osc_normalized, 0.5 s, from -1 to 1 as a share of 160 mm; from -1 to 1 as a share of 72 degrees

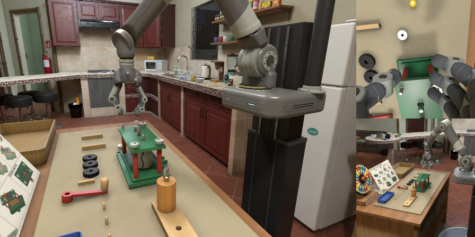R 501 -256 199, 1 0 -100, -97 24 0, 44, tips 0 -35 176, 30 32 178, 0 32 178, -30 32 177. Base. Camera 754 645 412, -46 -85 -26, -88 47 0

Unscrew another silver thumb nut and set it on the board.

[-0.203, 0.345, 0.011, -0.003, 0.000, -0.392, 0.42, 0.000, 0.000, 0.000, 0.000, 0.000, 0.000, 0.000, 0.000, 0.000, 0.000, 0.000, 0.000, 0.000, 0.000, 0.000]
